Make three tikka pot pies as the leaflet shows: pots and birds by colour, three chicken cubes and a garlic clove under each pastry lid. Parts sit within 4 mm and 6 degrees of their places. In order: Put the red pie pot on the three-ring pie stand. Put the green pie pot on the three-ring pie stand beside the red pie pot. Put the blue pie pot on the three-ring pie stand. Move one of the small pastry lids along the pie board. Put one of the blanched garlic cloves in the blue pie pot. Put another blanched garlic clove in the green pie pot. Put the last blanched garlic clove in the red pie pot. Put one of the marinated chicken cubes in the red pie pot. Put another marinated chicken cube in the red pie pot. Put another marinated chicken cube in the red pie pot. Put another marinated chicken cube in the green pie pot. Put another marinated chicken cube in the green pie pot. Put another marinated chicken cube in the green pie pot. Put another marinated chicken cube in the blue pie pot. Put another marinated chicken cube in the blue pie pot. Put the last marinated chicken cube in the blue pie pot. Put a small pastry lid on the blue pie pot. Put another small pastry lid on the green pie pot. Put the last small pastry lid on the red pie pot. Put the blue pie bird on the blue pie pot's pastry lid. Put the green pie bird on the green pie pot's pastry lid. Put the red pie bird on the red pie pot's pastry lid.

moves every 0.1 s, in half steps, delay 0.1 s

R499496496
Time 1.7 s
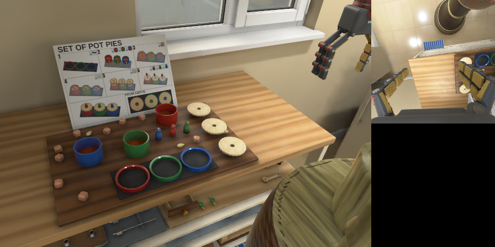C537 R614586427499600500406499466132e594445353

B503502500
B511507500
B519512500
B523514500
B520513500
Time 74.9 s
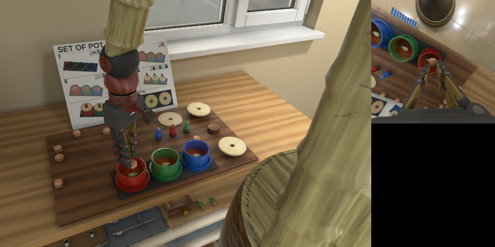C537 R473636388499600499444499417020e510472360

R508502500
hold
R504496499
hold
hold
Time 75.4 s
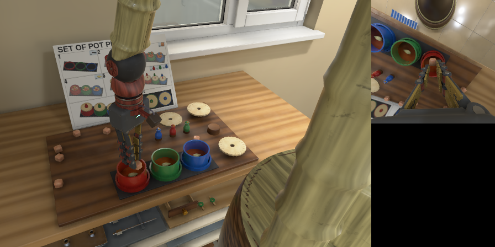C537 R475638389500600500442500419020e510473361

hold
hold
R502502501
R503508503
R505514503
R504518499
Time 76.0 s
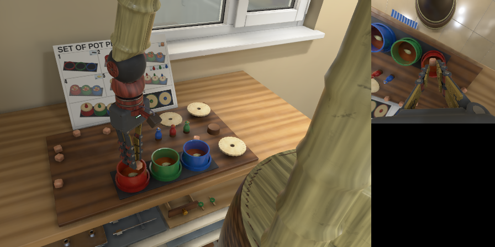C537 R475639389500600500442500419020e510474362

R501524498
R500526500
R502526499
R504526499
R504520499
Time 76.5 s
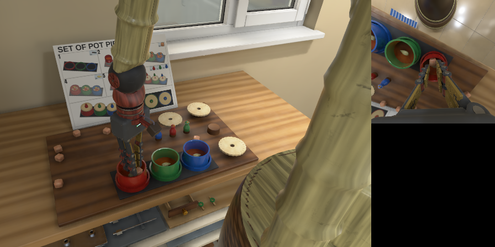C537 R475646389500600500442500419020e507479364

R504516499
R501508498
R501502498500500500504
hold
R504498499
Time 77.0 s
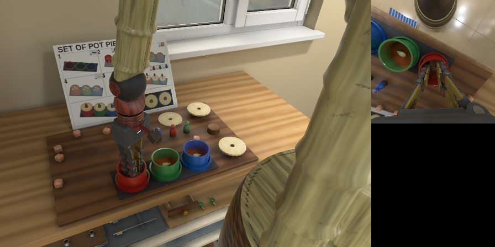C537 R475651389500600500442500419020e505483365

hold
hold
hold
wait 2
R504480499
R504462499
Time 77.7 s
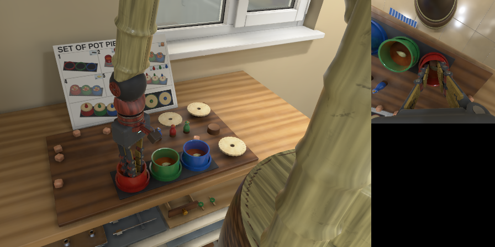C537 R475651389500600500442500419024e505483366

R502442499
R499436498500500500509
R487440498500506500500
R468454497500514500500
R438470496499524498500
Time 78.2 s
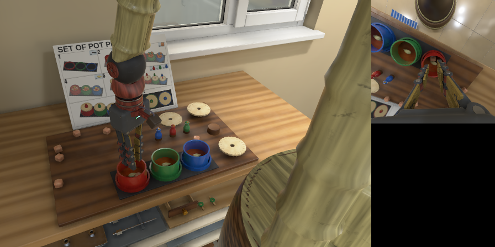C537 R474638389500600500440500420024e510473361

R411484496500534500500
R392498495500542500500
R389510492498546501500
R387524492499546502500
R389536492501544502500
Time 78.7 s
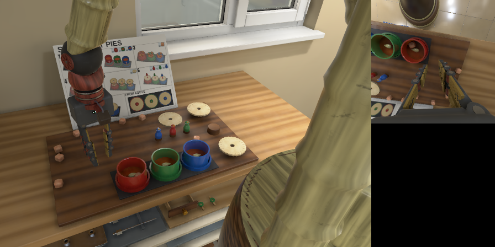C537 R450635388501600500418501443033e499478357

R393550493501542502500
R402556492501540504500
R429548492501530504500
R455530497501518504500
R483512499499510504500
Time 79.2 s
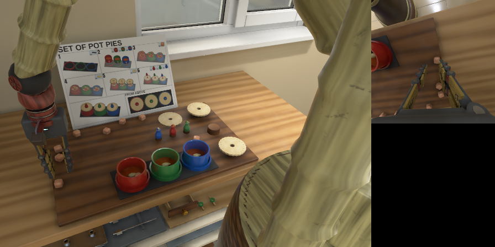C537 R423649386502600500403502476033e483497356

hold
hold
hold
hold
hold
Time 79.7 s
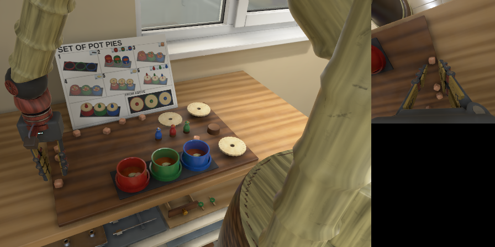C537 R421650386500600500402500480033e482500356

R501496498
hold
hold
hold
R506500500500496500500
R507506502502492499500
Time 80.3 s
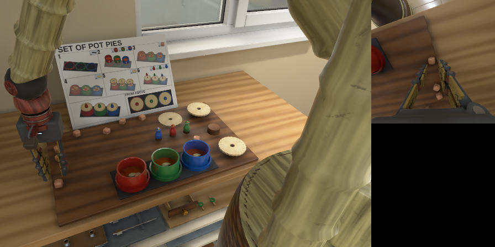C537 R421651385500600500402500480033e482500356

R507512502
R504514499500496500500
R504514499
R502512499
R502506499
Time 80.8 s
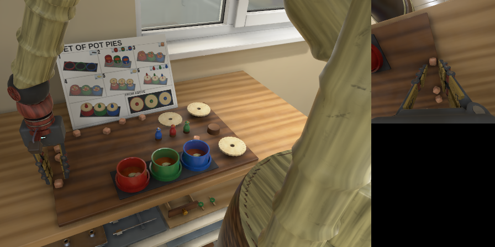C537 R421655386501600500403501476033e481503356

hold
R503498497
R503498497500500500484
Re490506507
hold
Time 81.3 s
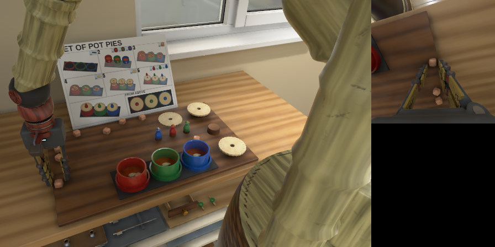C537 R421656386500600500403500476033e481504357

hold
hold
hold
hold
hold
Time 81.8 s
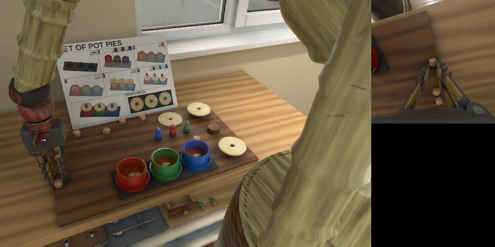C537 R421656386500600500403500476020e481504357

hold
hold
R504482499
R506464500501504502500
R519442501501514502500
R539430499500528500500
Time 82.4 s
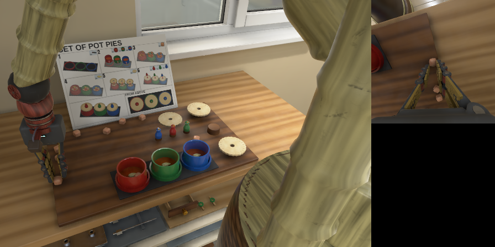C537 R422652386500600500402500478020e482501356

R565430501500550500500
R589440502500570500500
R601452503498580501500
R605464502498584499500
R607478503499586498500
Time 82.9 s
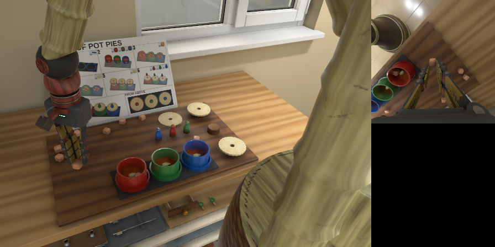C537 R442636387499600500406499533020e494482356

R605488502499584498500
R601498501499580498500
R590506502499574498500
R570514502499554498500
R544514501500534500500
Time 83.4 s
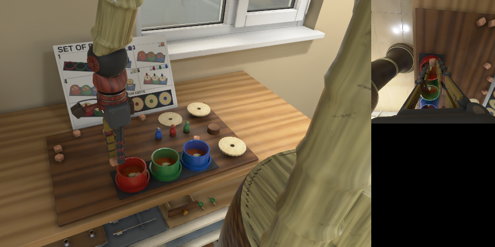C537 R467636388500600500452500588020e507473359

R521508500500516500500
R508502498
hold
hold
hold
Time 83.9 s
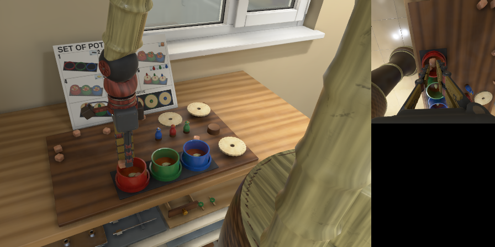C537 R471638388500600500461500592020e508474360

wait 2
R502504499
R502512499
R502516499
R502516499
R504520499
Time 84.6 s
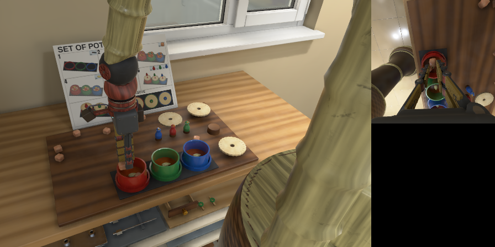C537 R471641389500600500461500592020e507476361

R503524497
R501526498
R502524499
R504520499
R502514499
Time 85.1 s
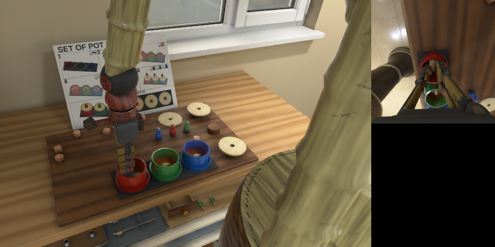C537 R471648389500600500461500592020e504481364

R503508497
R502502499500502500504
hold
R502496499
hold
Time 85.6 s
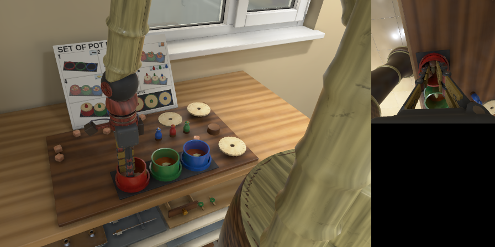C537 R471651389500600500462500592020e503484365

hold
hold
hold
hold
R502480499
R502462499
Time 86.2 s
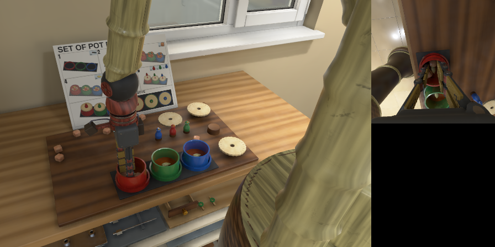C537 R471650389500600500462500592024e503484364

R502444499
R501438498500498500510
R490442503499494502500
R474452510497488505500
R446466521493476511500
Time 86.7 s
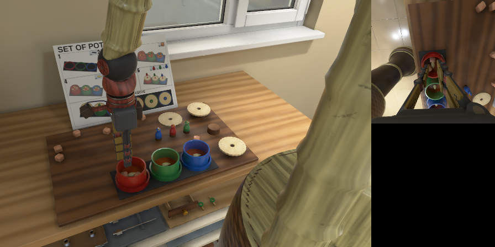C537 R469637389499600500459500591024e508474361

R418478531490466516500
R400490536487458519500
R393496541486456521500
R393504539483454520500
R393512539481454518500
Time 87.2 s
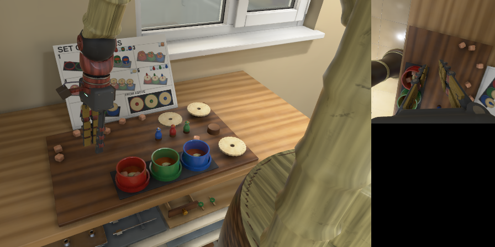C537 R445633398487598486431501572034e505479366

R398524537481456518500
R404534535482460516500
R417544529483464513500
R428554526485470511500
R453552516488480508500
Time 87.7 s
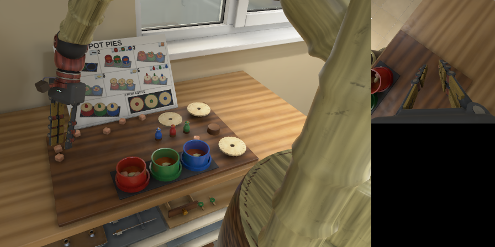C537 R418642407485592464409501541034e493507378

R477538507495490506500
R496518501499496504500
hold
hold
hold
